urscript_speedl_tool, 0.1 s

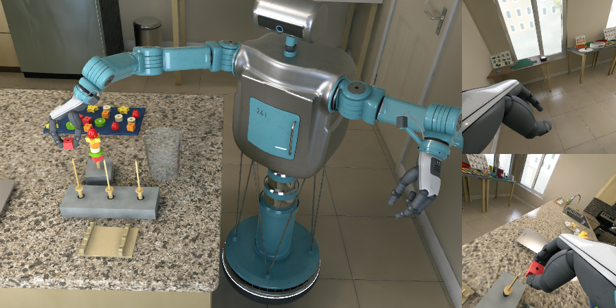R -434 767 1006, 2 97 -26, -100 1 -3, 21, tips 15 26 124, 22 62 126, 4 64 125. L 398 700 712, -49 87 -6, -12 0 99, 14, tips 15 -27 124, 15 -67 125, 7 -44 74. Base. Camera 991, 2 62 79, 100 -4 0

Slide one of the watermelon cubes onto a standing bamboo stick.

speedl(in_tool([0.046, -0.020, 0.035, -0.05, 0.02, 0.01]), a=5) # right
rq_move(238) # right
set_thumb([0.012, 0.003, -0.004]) # right
set_index([0.000, 0.000, 0.000]) # right
set_middle([0.000, 0.000, 0.000]) # right
speedl(in_tool([0.000, 0.000, 0.000, 0.00, 0.00, 0.00]), a=5) # left
rq_move(217) # left
set_thumb([0.000, 0.000, 0.000]) # left
set_index([0.000, 0.000, 0.000]) # left
set_middle([0.000, 0.000, 0.000]) # left
set_base([0.000, 0.000, 0.00])
